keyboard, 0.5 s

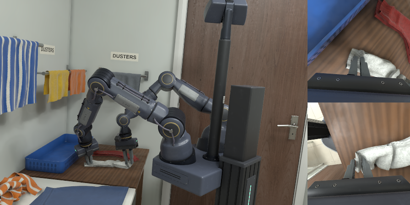R -88 522 1457, 22 97 -6, -94 23 25, 18. L -295 531 1439, 8 90 43, 82 -31 48, 6. Base. Camera 552, 1 13 99, 100 -8 0

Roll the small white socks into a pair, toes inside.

R> a1 f7 i3 j13 L> z2
